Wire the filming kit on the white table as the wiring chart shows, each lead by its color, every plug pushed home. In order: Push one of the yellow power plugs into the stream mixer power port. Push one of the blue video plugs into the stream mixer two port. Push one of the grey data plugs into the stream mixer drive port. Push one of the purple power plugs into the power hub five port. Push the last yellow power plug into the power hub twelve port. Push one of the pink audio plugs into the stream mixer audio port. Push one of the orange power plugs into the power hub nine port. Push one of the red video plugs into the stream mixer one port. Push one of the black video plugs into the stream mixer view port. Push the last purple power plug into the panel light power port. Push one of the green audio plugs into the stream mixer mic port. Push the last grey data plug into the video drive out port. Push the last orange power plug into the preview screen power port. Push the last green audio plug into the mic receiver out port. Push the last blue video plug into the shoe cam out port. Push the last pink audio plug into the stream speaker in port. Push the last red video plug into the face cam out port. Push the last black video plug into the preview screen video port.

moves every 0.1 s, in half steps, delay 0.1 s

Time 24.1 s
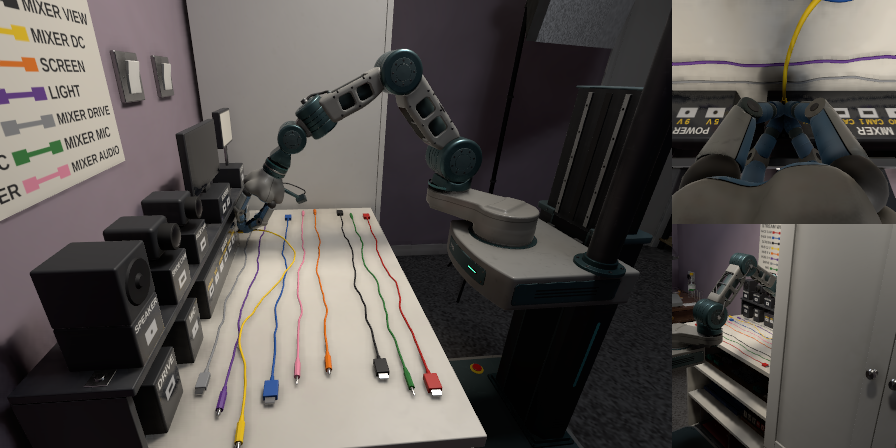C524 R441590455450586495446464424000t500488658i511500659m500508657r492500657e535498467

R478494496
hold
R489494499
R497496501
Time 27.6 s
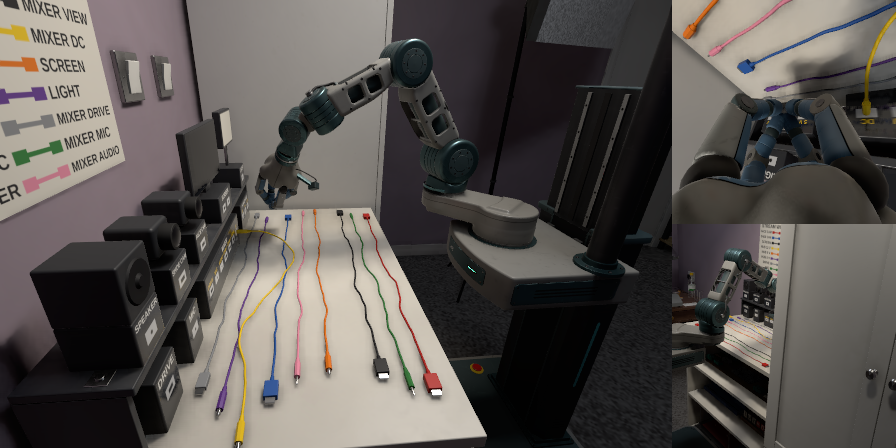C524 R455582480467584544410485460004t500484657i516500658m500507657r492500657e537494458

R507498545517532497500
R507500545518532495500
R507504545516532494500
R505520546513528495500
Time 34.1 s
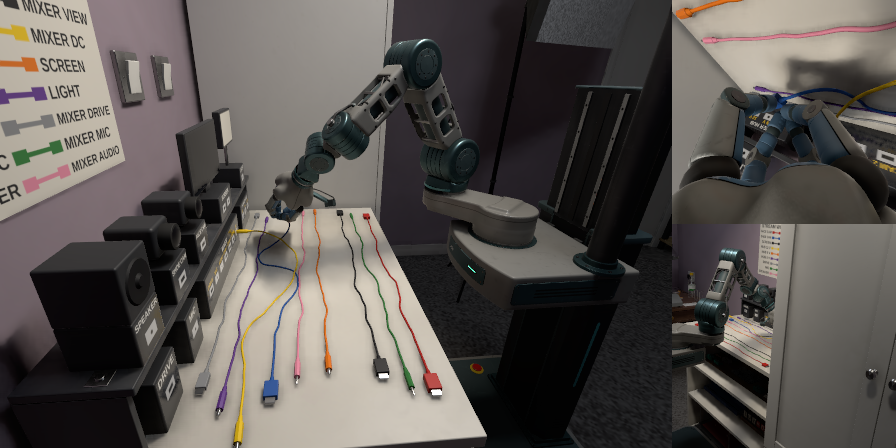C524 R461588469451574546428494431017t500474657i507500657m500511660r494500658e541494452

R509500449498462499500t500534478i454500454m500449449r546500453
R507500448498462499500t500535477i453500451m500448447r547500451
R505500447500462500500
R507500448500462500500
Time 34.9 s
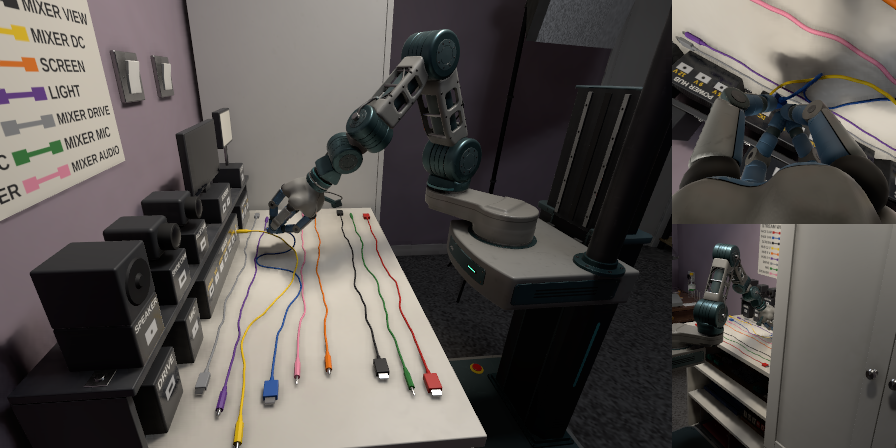C524 R463588446435575512475494403017t500475657i507500657m500511660r494500657e551490457

R490502447498462499500
R481502447498462499500
R470504451498464499500
R453510463500476500500
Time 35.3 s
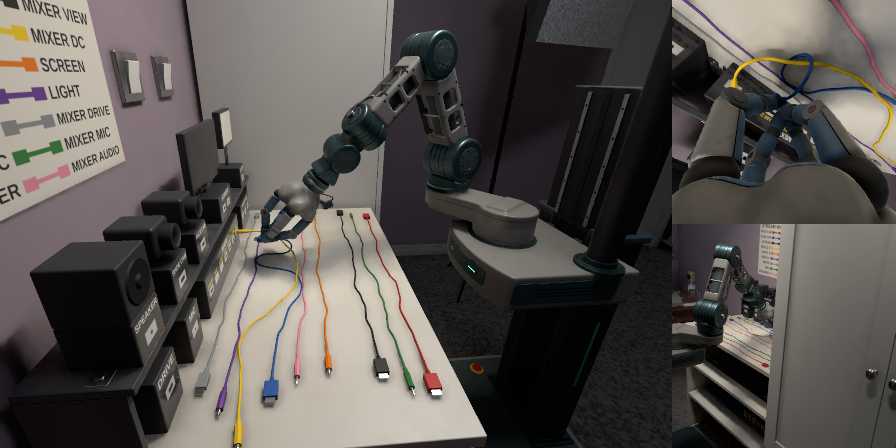C524 R460589433434575494503494400017t500475657i507500657m500511660r494500657e551490458

R443514480500488500500
R451510490
R470502497
R485498499t500534479i455500455m500449451r545500455
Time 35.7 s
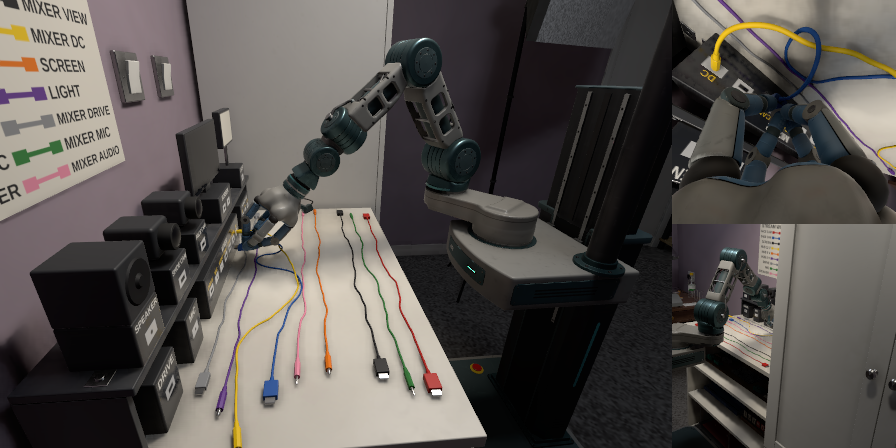C524 R450591429435575488511494401017t500475657i507500657m500511660r494500657e543494457

R488500501t500529483i460500464m500454460r540500464
R489500499t500524487i466500472m500460469r534500472
R490498498t500518491i473500480m500468477r527500480
R490498498t500517492i474500482m500469479r526500482
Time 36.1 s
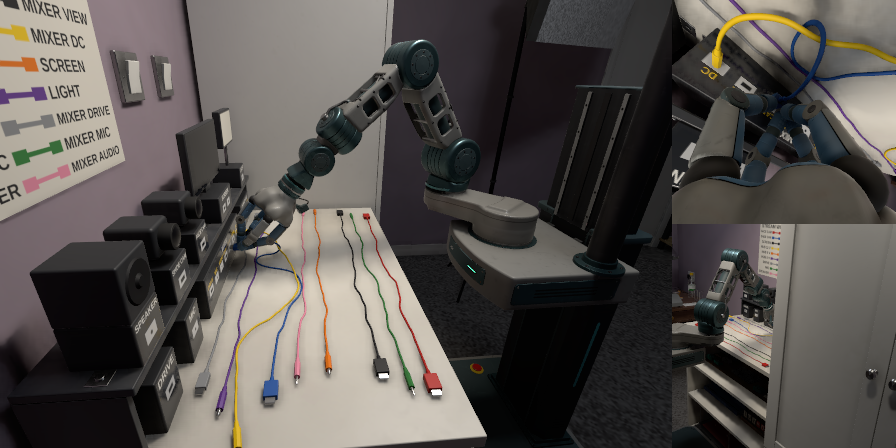C524 R447591429435575488511494401017t500474657i507500657m500511660r494500657e541494456

R487500499t500521490i469500477m500464474r531500477
Rt500524487i464500471m500459468r535500471
Rt500528484i460500466m500455462r539500465
Rt500531481i457500460m500452456r543500460
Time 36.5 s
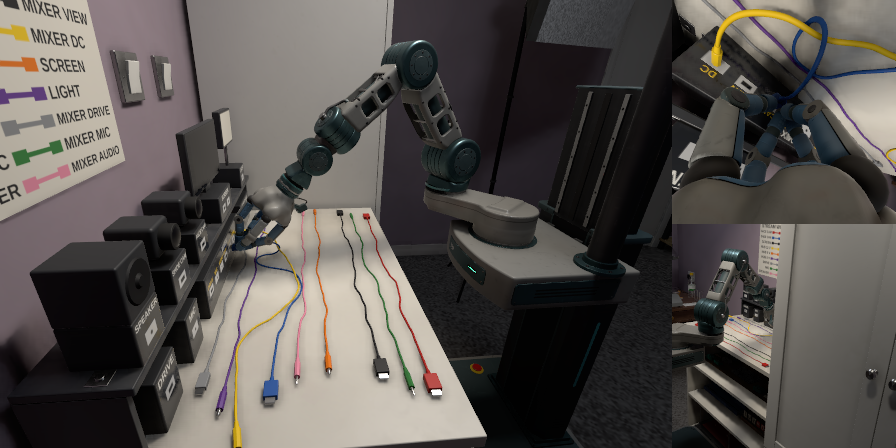C524 R447590429436576488511494401017t500475657i507500657m500511660r494500657e540495456

Rt500534479i454500454m500449450r546500454
Rt500535477i453500451m500448447r547500451
R489498499
R487498499
R483498499
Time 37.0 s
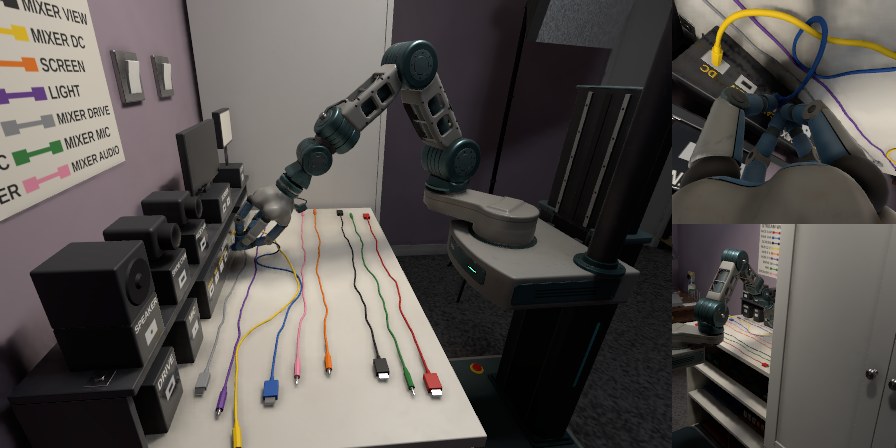C524 R446590429436576488511494401017t500475657i507500657m500511660r495500657e540495456

R481498498
R479498497
R483500499
R483498499
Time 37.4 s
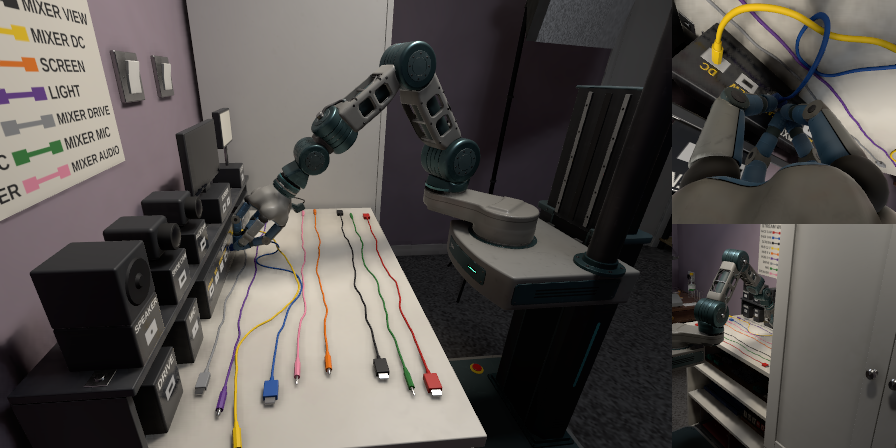C524 R445590429436576489511494401017t500475657i507500657m500511660r495500657e539495456

hold
R487500499
R496500500
R499502502
R499502502
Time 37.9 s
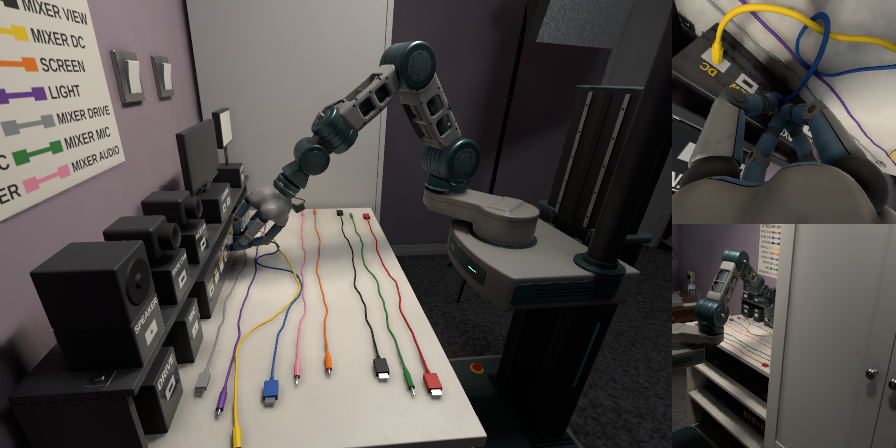C524 R445590429436576489511494401017t500475657i507500657m500511660r495500657e539495456

hold
hold
Rt500498498i489500492m500484490r512500491
Rt500484499i499500497m500499498r500500497
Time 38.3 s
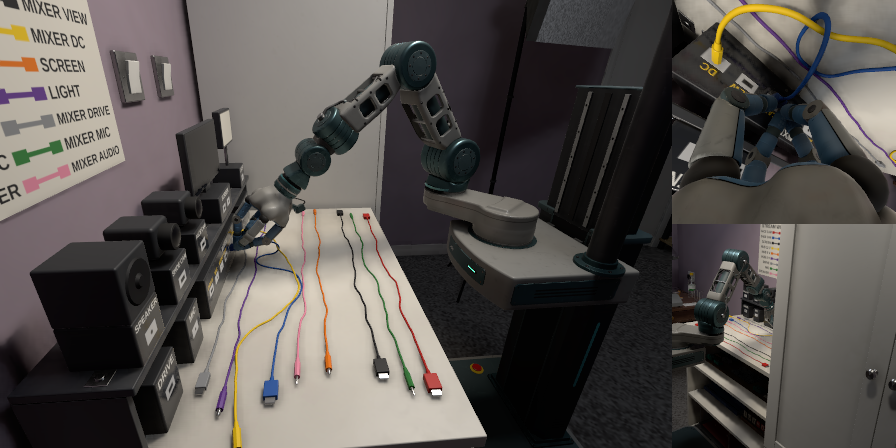C524 R445590429435575488511494401017t500475657i507500657m500511660r494500657e539495456

Rt500481499
Rt500484501r502500498
R502500501t500501502
Rt500509502i497500499
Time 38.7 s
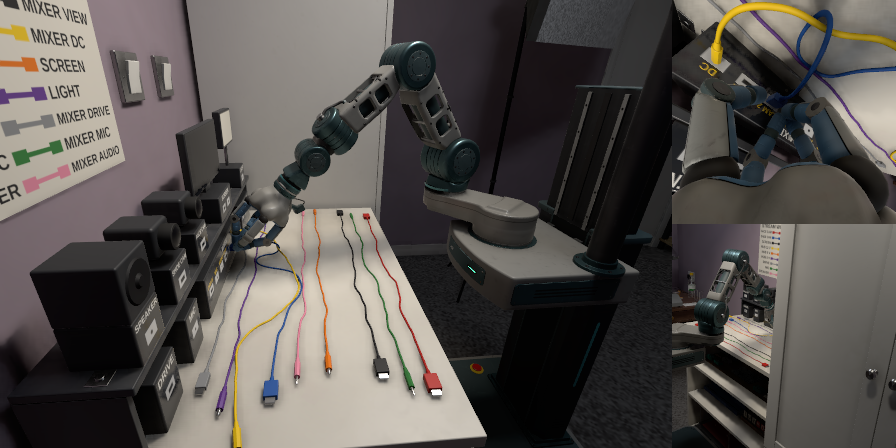C524 R445591429435575488511494401038t500457656i509500656m500514659r492500656e539495456

Rt500510501
hold
hold
hold
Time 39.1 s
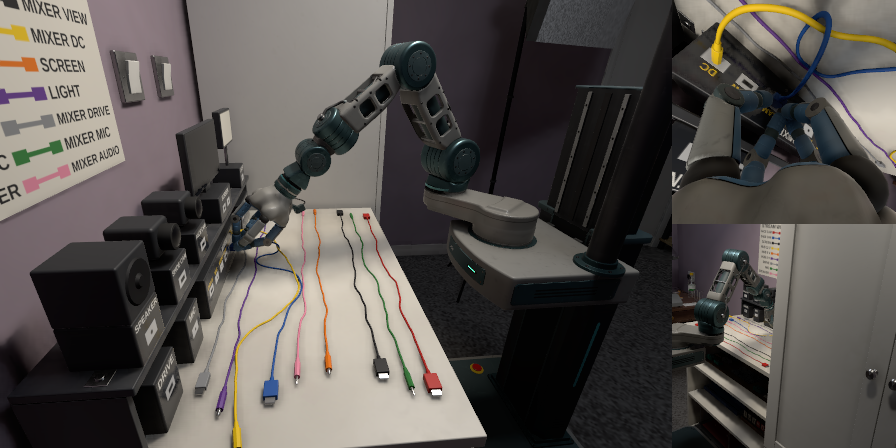C524 R445590429435575488511494401028t500467657i509500656m500514659r492500656e539495456

R509488500
R520476500500502500500
R542466509497506501500
R554464521496512500500
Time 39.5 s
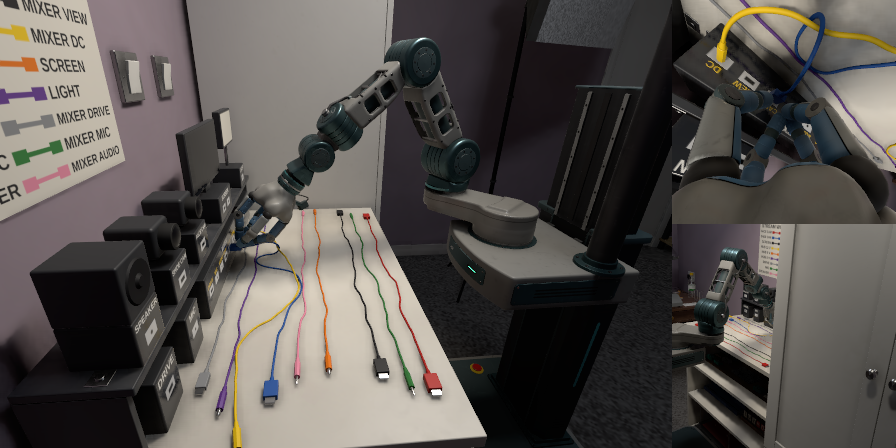C524 R448587429435575489510494401027t500467657i509500656m500514659r492500656e542493456

R537476535490520502500e544486523
R509492546488528503500
R496502551486532502500
R494500550486534502500
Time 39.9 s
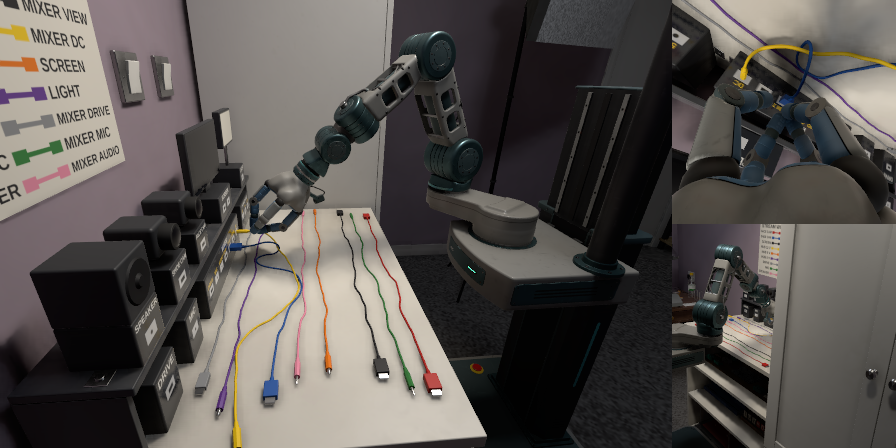C524 R454583437432573494494486401027t500467657i509500656m500514659r492500656e550490461

R493500552485534504500
R491502551485532504500
R491502551487532505500
R493502552487534505500
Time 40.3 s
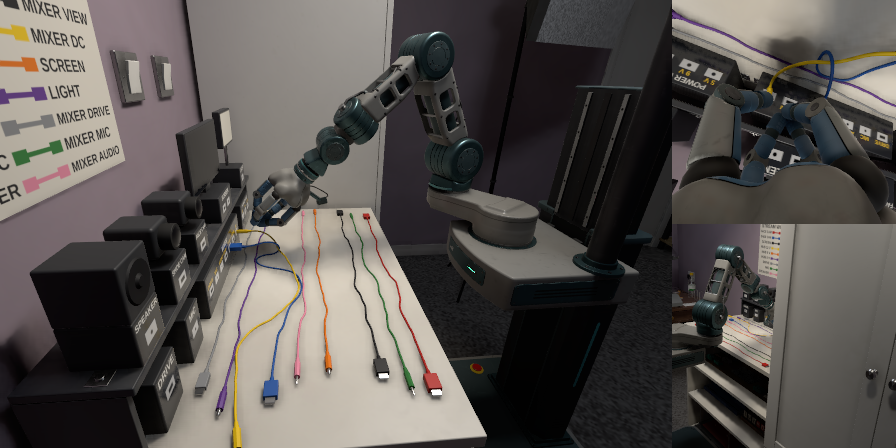C524 R452583449430571503471475408027t500467657i509500656m500514659r492500656e550490462

R493502552488534503500
R492502549486532502500
R492502549485532504500
R493502552487534505500
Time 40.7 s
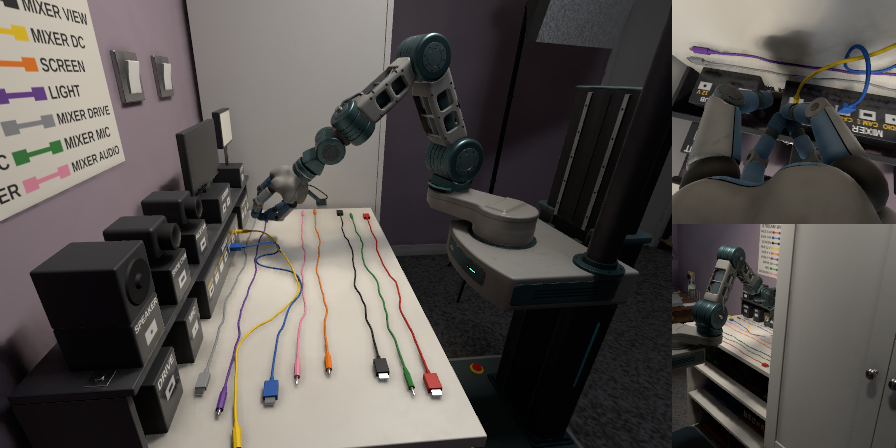C524 R451584460430570513450465421027t500467657i509500656m500514659r492500656e549491463

R493500552487534505500
R492500549485532504500
R491500551486532502500
R491504551488532503500
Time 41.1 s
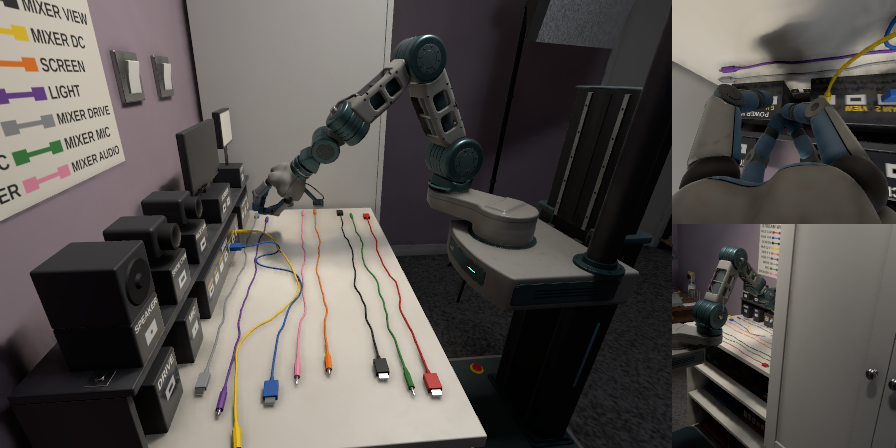C524 R449584471432570522434455439027t500467657i509500656m500514659r492500656e547491464

R485522546489528504500
R482536538492522503500
R486528524495512502500
hold
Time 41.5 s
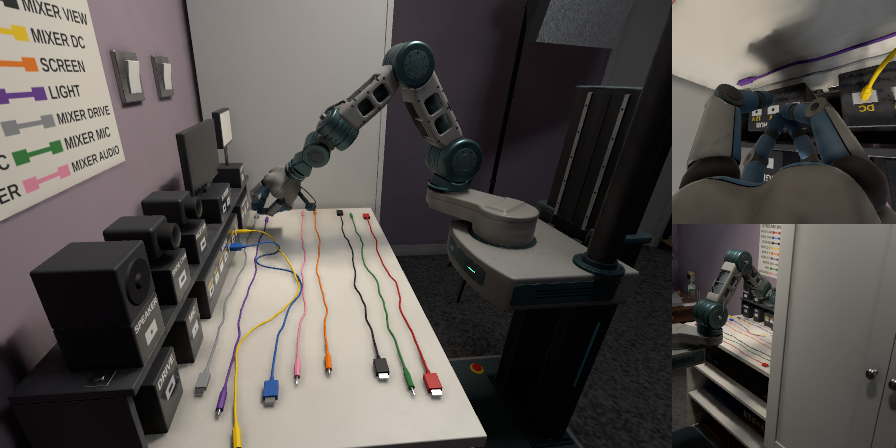C524 R446589480436571529425450456027t500467657i509500656m500514659r492500656e541494465

hold
hold
hold
Rt500513503i501500501r499500501
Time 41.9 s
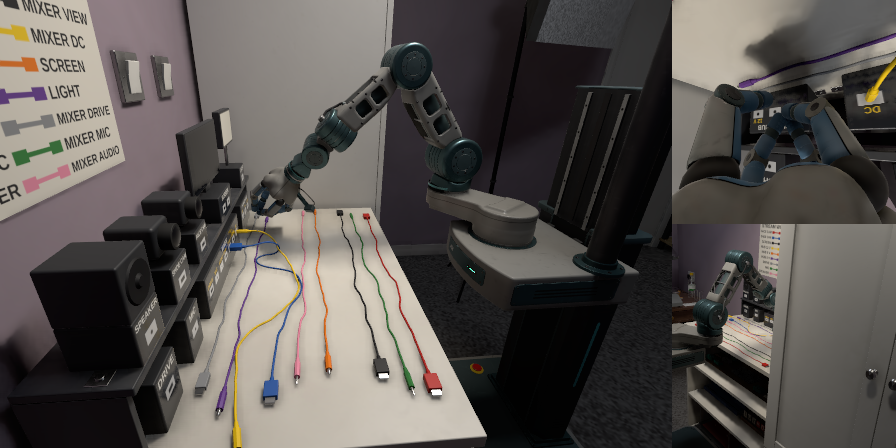C524 R446589481435571529425450456027t500467657i509500656m500514659r492500656e540495465

hold
Rt500516500r499500501
Rt500514497
hold
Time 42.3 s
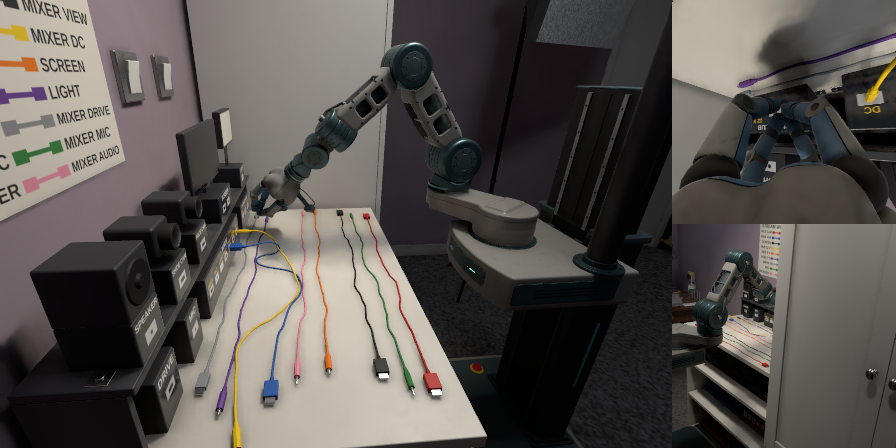C524 R446589481435571529425450456012t500483659i510500657m500514659r490500657e540495465

hold
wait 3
R501534503e486522502
R500562504e470534499
R499558506
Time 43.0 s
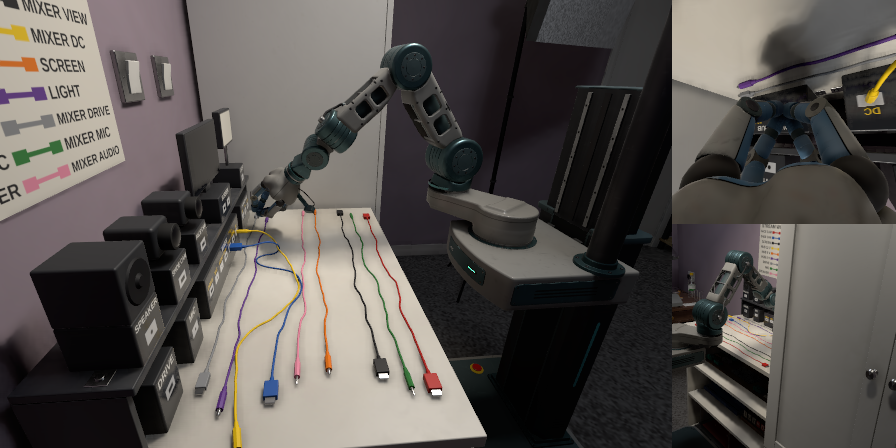C524 R446592481435571529425450456008t500487659i510500658m500514659r490500658e539497465

R498536499
R501520498
R500512500
hold
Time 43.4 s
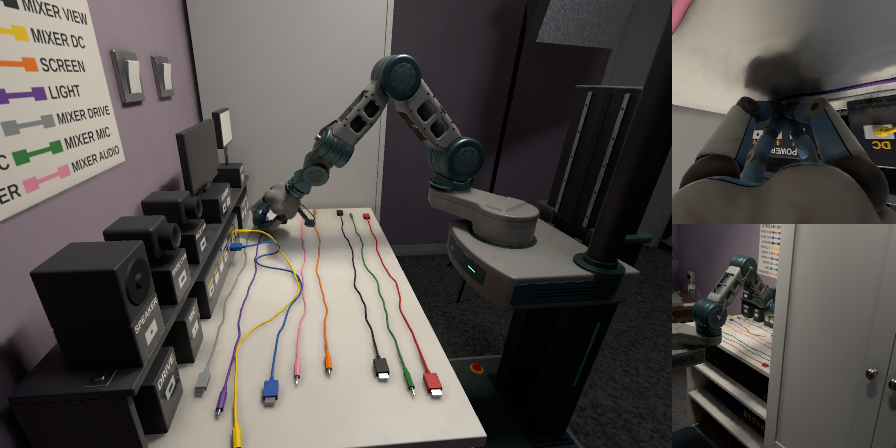C524 R446601481435570529425450456008t500487659i510500658m500514659r490500658e534501465

R502504501
R513504501
R525504503
R538502504
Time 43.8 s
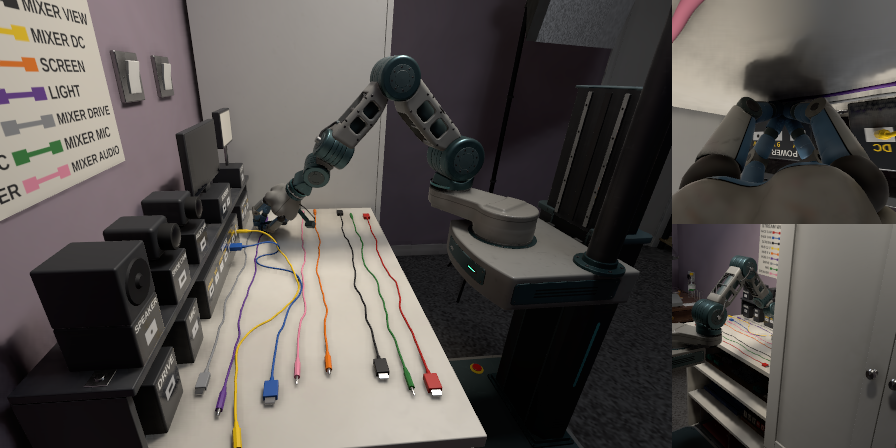C524 R447601481435570529426450456007t500488658i510500658m500514659r490500658e534501465

R542502504
R544504505
R542502504
R544502505
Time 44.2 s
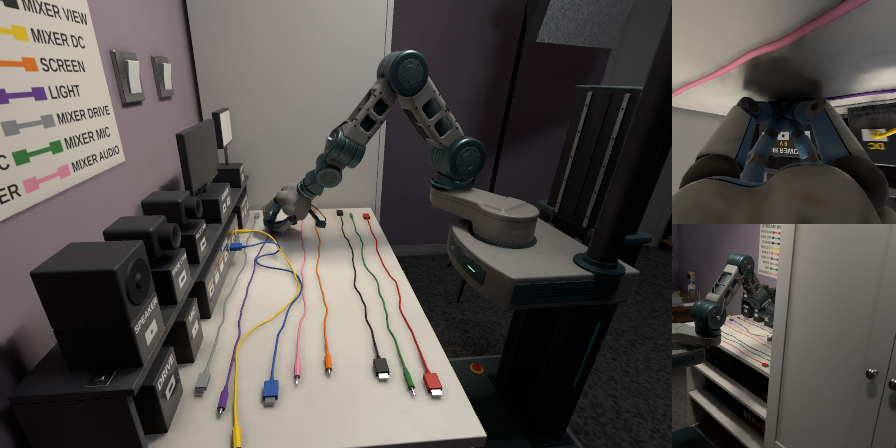C524 R455601482435570529426449456006t500488658i510500658m500514659r490500658e539498465

R541502506
R535498505
R529490505
R519466502
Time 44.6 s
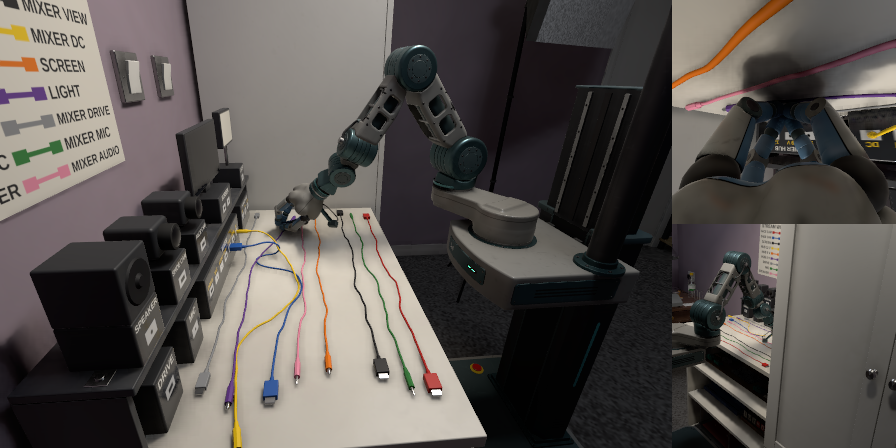C524 R463601483435570529426450456007t500488659i510500658m500514659r490500658e543496466

R508446502
R502460501
R500486500
hold
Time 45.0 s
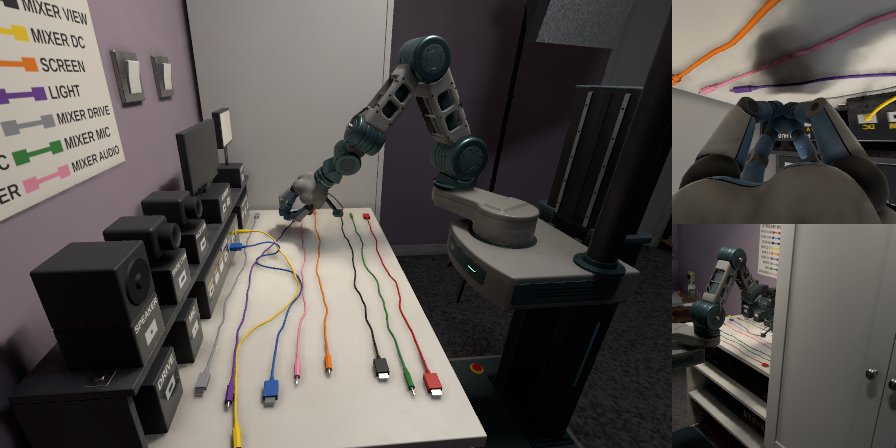C524 R465593483435570529426450456007t500487659i510500658m500513659r490500658e550491468

hold
hold
R473490520498502504500
R445480541497506507500
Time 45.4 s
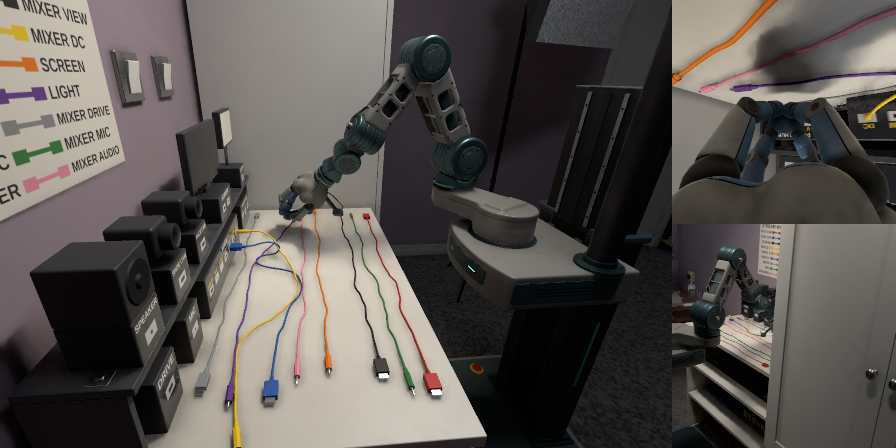C524 R465593483435570529425450456007t500487659i510500658m500513659r490500658e551491468

R432476550496508509500
R433476548496506509500
R433476548498506510500
R432482550498506510500
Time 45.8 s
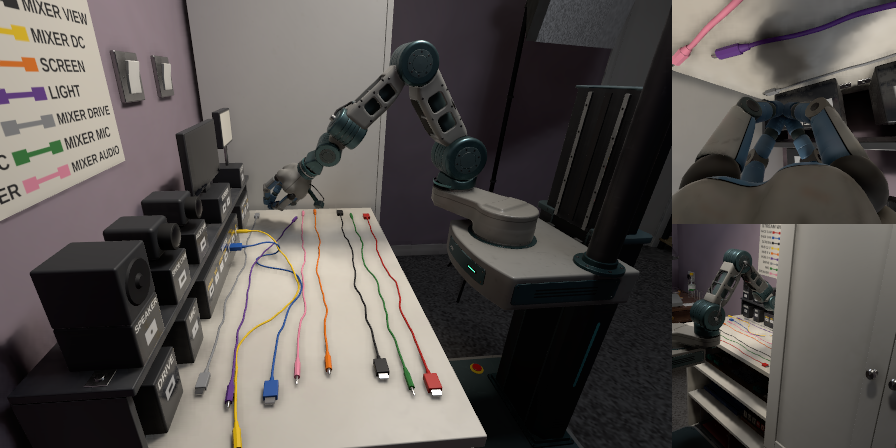C524 R451588494433567531427444462007t500487659i510500658m500513659r490500658e546493472

R438502542497504507500
R448520535497502505500
R469518519
R489508506501500503500
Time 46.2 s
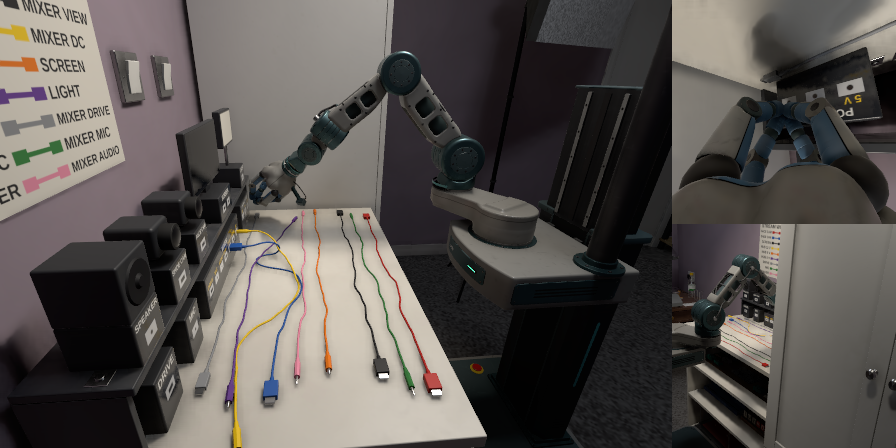C524 R438589502431565531428440465007t500487659i510500658m500513659r490500658e538499476

hold
hold
hold
R495532491
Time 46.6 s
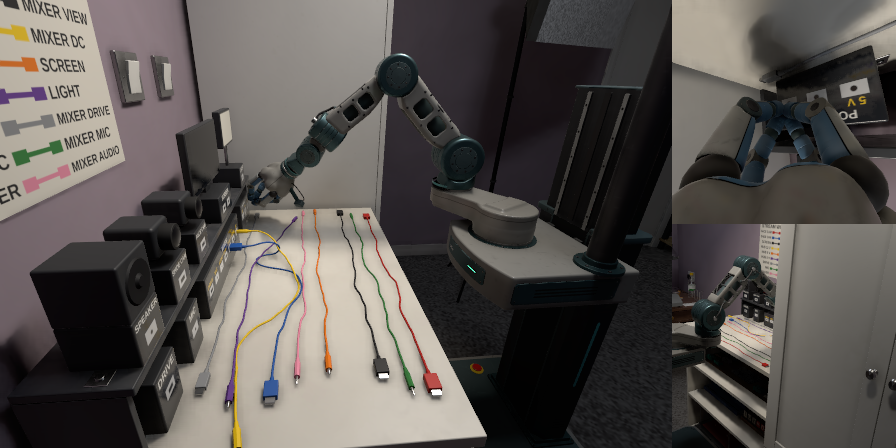C524 R438589503430564532428440465007t500487659i510500658m500513659r490500658e536500476

R490562484e467538491
R490558489
R496532498
R498516499m500495498
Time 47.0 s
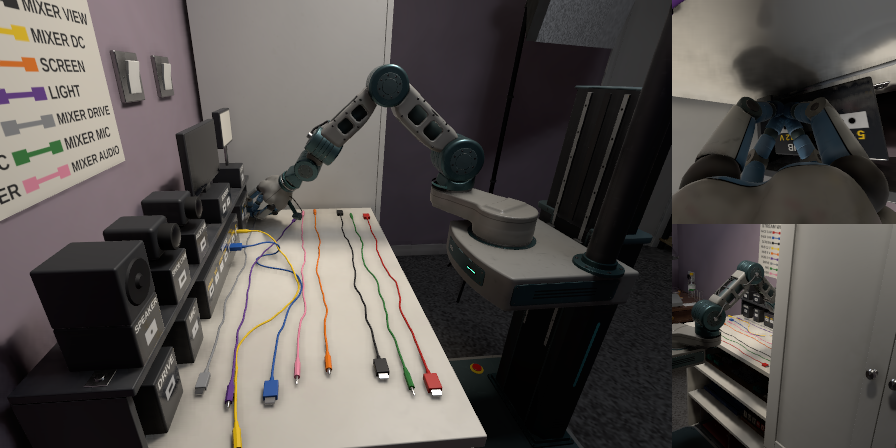C524 R436599501430564532428440465006t500487659i510500658m500513659r490500658e531505475

R498514499m500496498
R500512500t500504499
R503510499t500506498m500497499
R511510501t500507498
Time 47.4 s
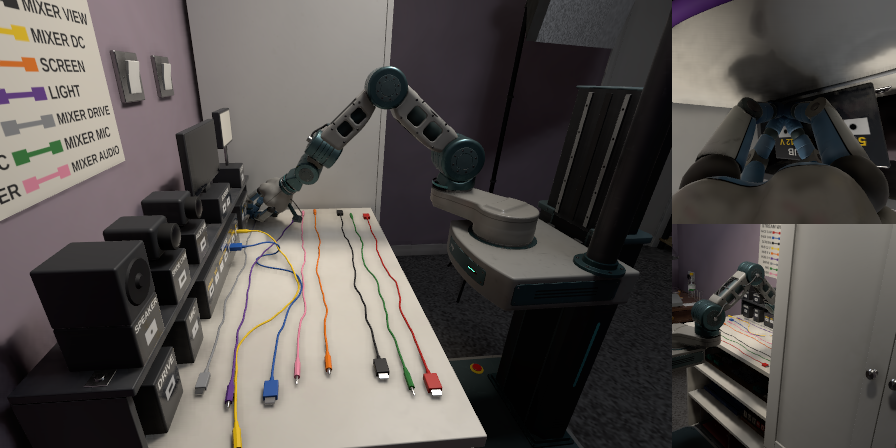C524 R436600501430564532429439464004t500489658i511500658m500513659r490500658e530507475

R521510503t500507497
R535508505t500507496
R541506506t500507495
R540500504t500504497
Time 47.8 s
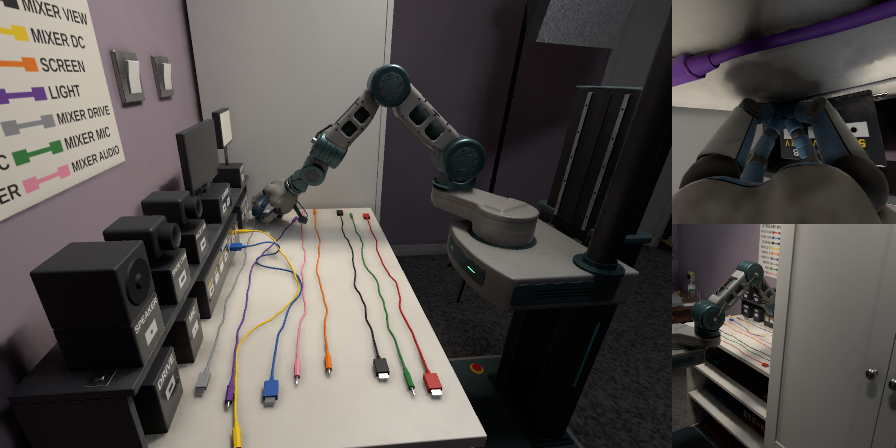C524 R441601501430564532429439465004t500489658i511500658m500513659r489500658e532506475

R540502504t500502498
R539502505t500502499
R538500504
R533496505
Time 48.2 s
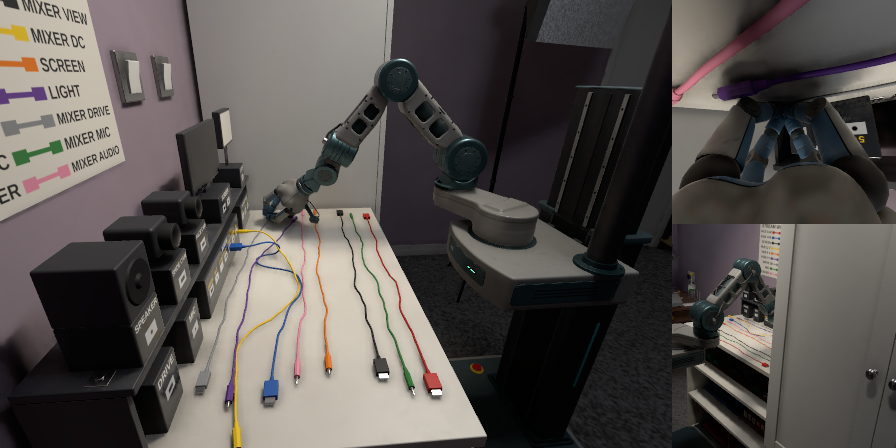C524 R450602502430564532429440465006t500488658i511500658m500513659r489500658e536502476

R523486502
R514464502
R508448502
R503460499
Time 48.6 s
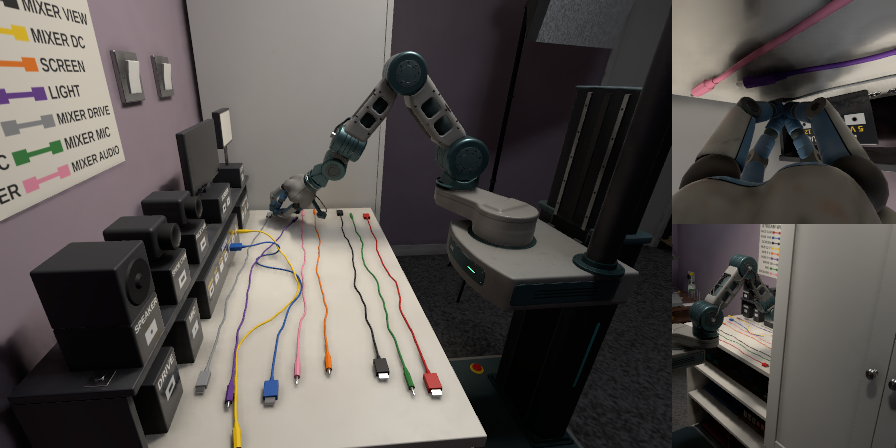C524 R454596502430564532429439465006t500488658i511500658m500513659r489500658e542499477

hold
R498500499
hold
R500498500
R482506500503496495500
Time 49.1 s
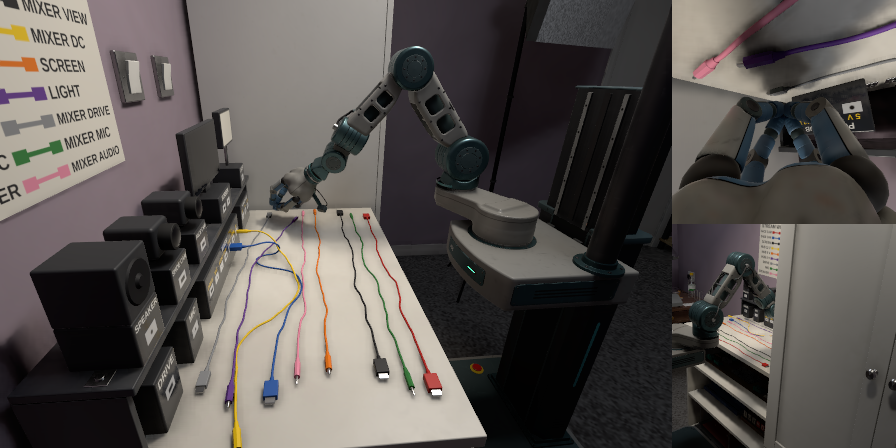C524 R455593502430564532428440465006t500488658i511500658m500513659r489500658e545496477

R450520498506488483500
R442530497508486479500
R464528496504490486500
R487522499
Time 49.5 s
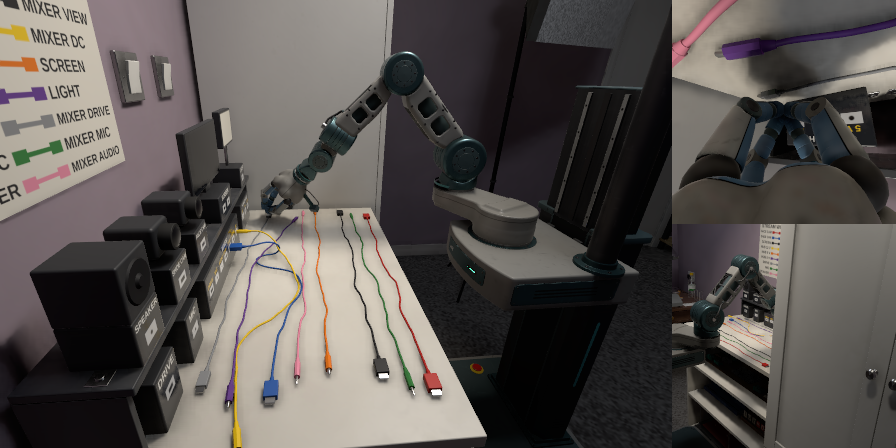C524 R447597502435570530426448458006t500488658i511500658m500513659r489500658e539499477

R497520501
R498516499
R500508500
R504508502501500498500t500503499
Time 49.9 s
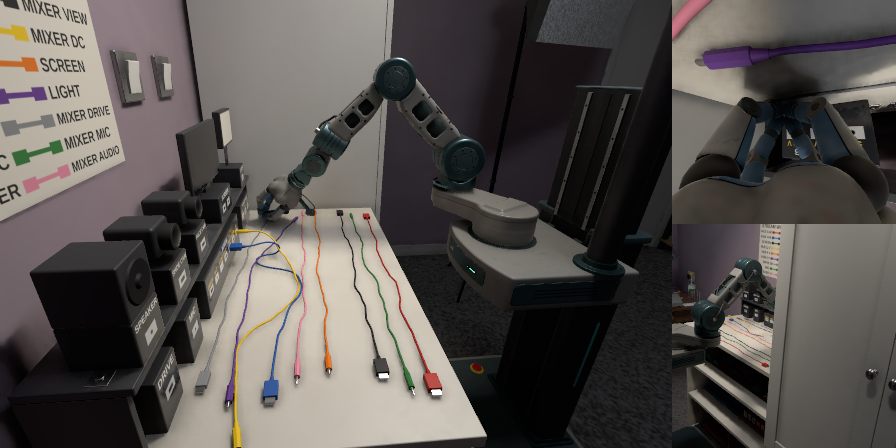C524 R445601502435571529425449456005t500489658i511500658m500513659r489500658e535502477

R508508502t500504498
R519506502t500505498
R533506505t500506498
R541506506
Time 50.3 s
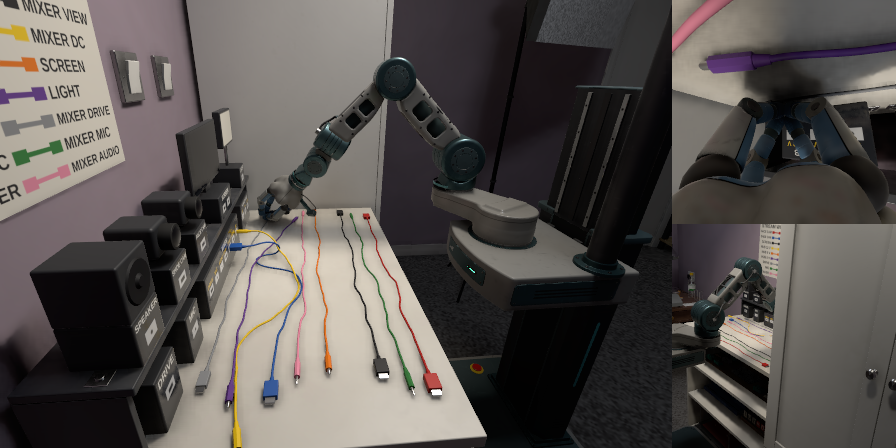C524 R446601501435571529426450456004t500490657i511500658m500513659r489500658e536502477

R541502506t500504498
R542502504t500502499
R540500504t500501499
R530502503
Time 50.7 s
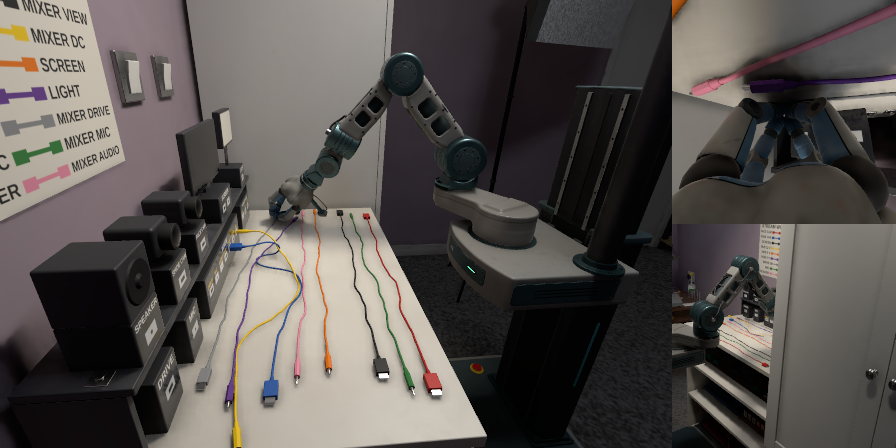C524 R455601503436571529425450456005t500489658i511500658m500513659r489500658e541499478

R514500502
hold
hold
hold
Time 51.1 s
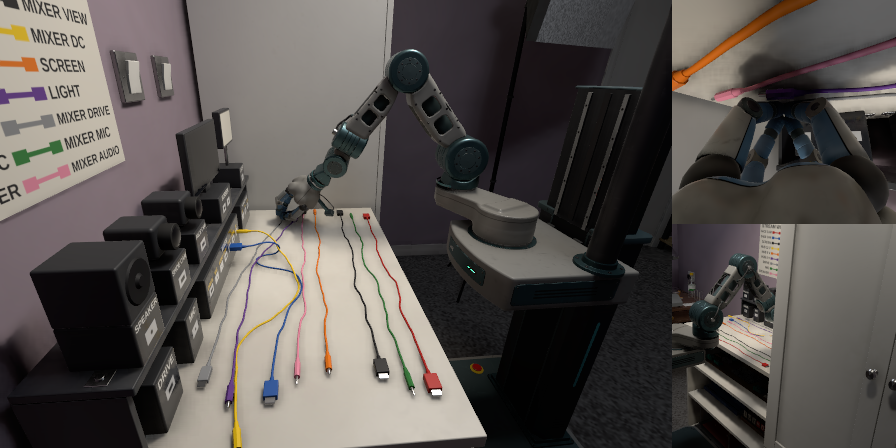C524 R459601503436571529425450456005t500488658i511500658m500513659r489500658e543498479

R504500500
R509500500
R506492501
R500482500
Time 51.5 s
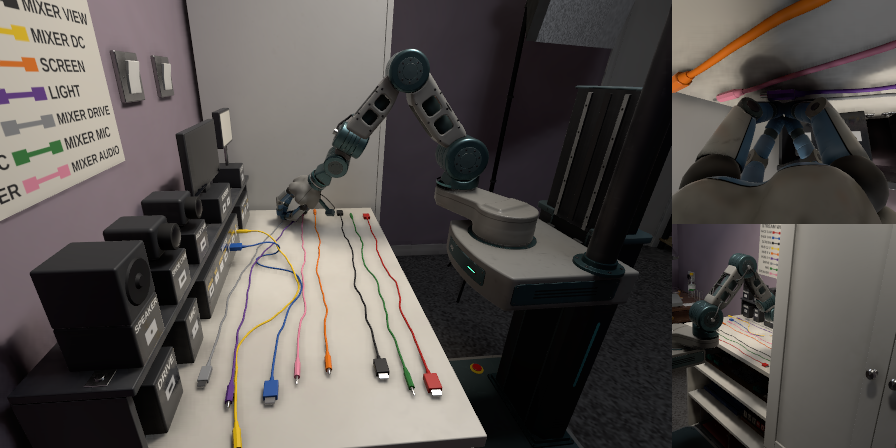C524 R460601503436571529425450456005t500488658i511500658m500513659r489500658e543497479

R498456499
R498438499
R500454500
R497484501
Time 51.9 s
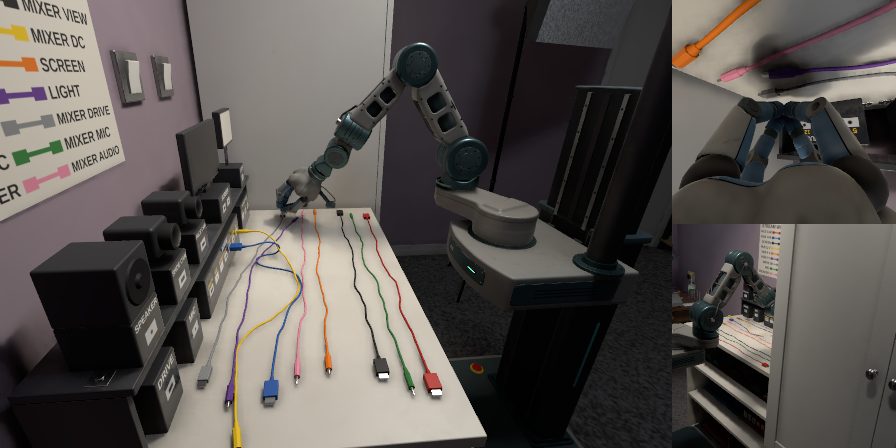C524 R460593503436571529425450456005t500488658i511500658m500513659r489500658e549493479

hold
hold
hold
R496496500503510493500
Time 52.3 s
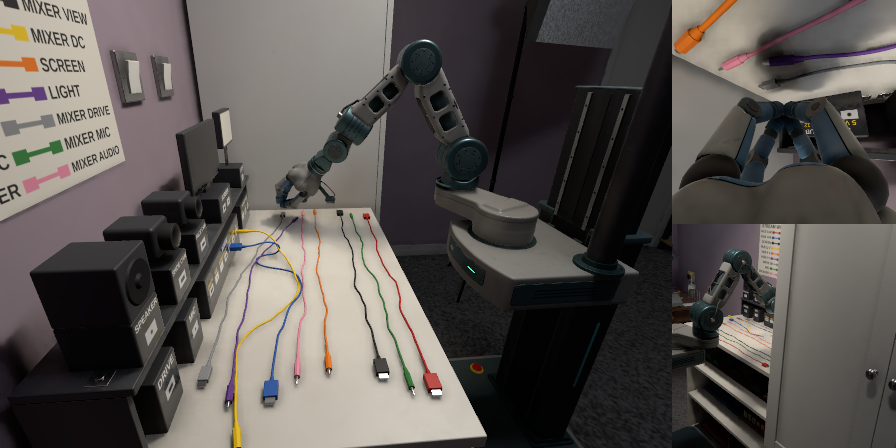C524 R460591503436571529425450456005t500488658i511500658m500513659r489500658e550492479

R490492502507522486500e475508473
R484490501510526483500
R488492503511528481500
R488492503511528481500
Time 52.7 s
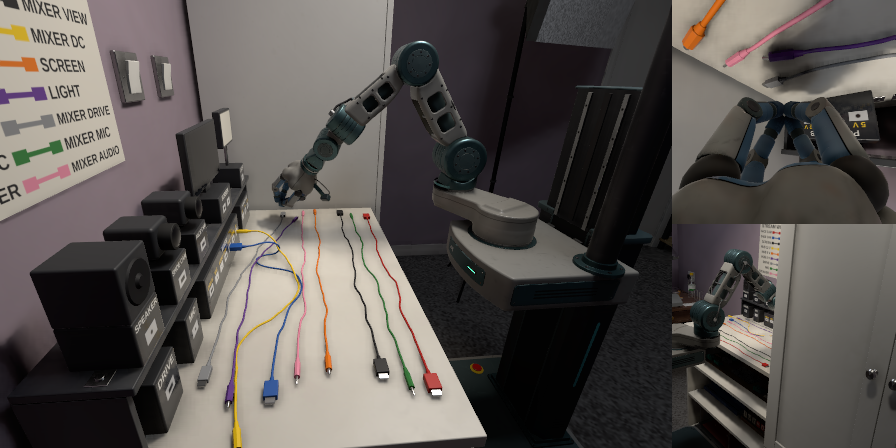C524 R458590504446574539417458464005t500488658i511500658m500513659r489500658e546494474

R486492502511528481500
R486492502510528483500
R486494502512528484500
R488494503513526482500
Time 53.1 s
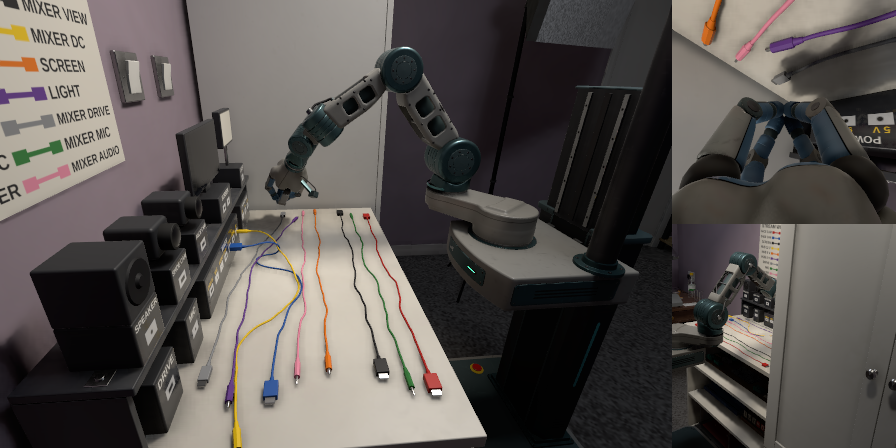C524 R456588505465577553406472479005t500488658i511500658m500513659r489500658e535498466

R488494503511526481500
R488494503511528481500
R488496503510526483500
R491498500507516490500
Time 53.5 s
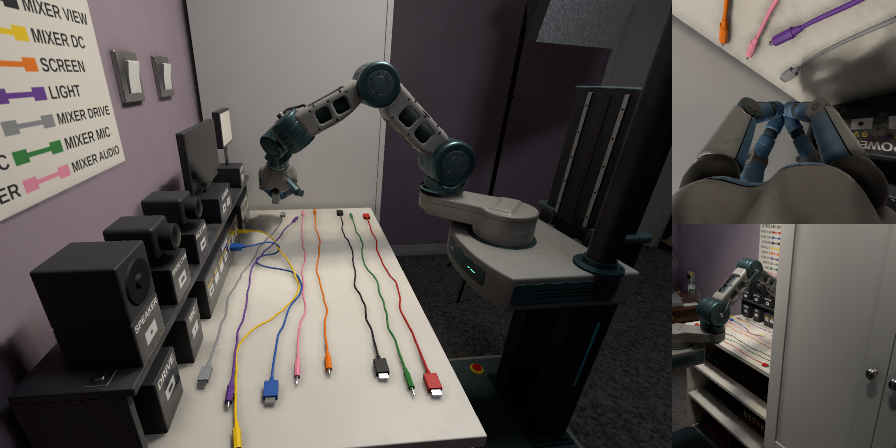C524 R454587506487576564401487496005t500488658i511500658m500513659r489500658e520506458

hold
hold
R500500500
hold
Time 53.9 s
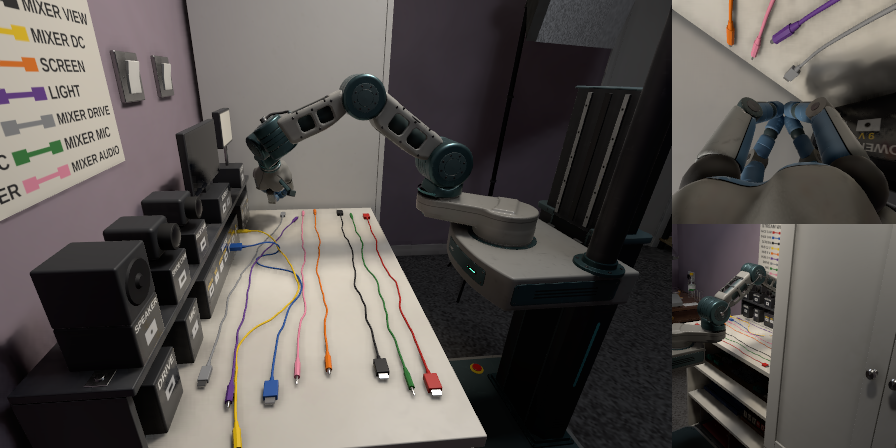C524 R453587506496575567400491503005t500488658i511500658m500513659r489500658e514511455

Rt500485499i494500496r506500496
hold
hold
Rt500496500i496500498
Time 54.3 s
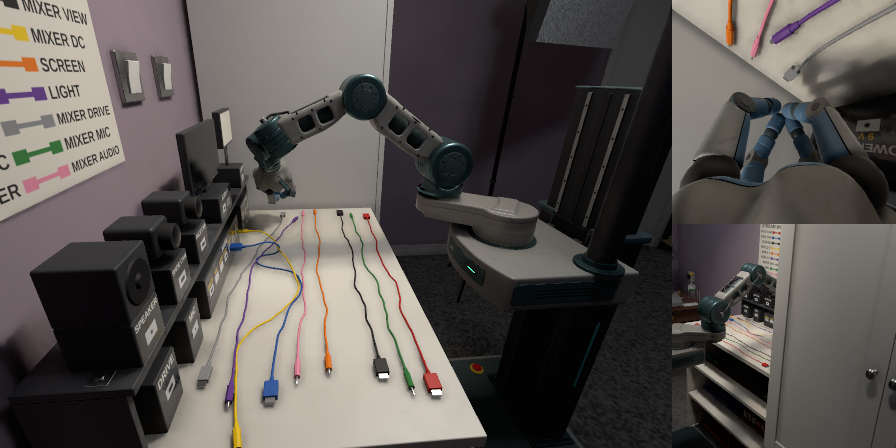C524 R453587506495574567400491503016t500478658i509500656m500513659r491500657e514511455

hold
hold
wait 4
R500538500
R500572500
